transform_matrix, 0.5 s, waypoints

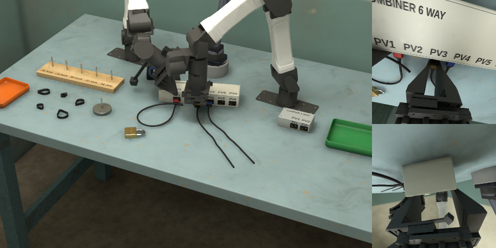R 216 -29 840, -31 74 -60, -92 -39 0, 70. L 242 71 821, 1 0 -100, -38 92 0, 17. Camera 1706 857 1885, -72 -41 -57, -50 87 1
right matrix: 0.241 -0.919 -0.313 0.216 -0.551 -0.395 0.736 -0.029 -0.799 -0.005 -0.601 0.840; gripper: 0.070
left matrix: -0.924 -0.383 0.010 0.242 -0.383 0.924 0.004 0.071 -0.011 0.000 -1.000 0.821; gripper: 0.017

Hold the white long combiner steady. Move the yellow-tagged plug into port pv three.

right matrix: 0.242 -0.918 -0.314 0.215 -0.550 -0.396 0.735 -0.029 -0.799 -0.005 -0.601 0.840; gripper: 0.060
left matrix: -0.928 -0.373 0.010 0.240 -0.372 0.928 0.011 0.068 -0.013 0.006 -1.000 0.819; gripper: 0.007
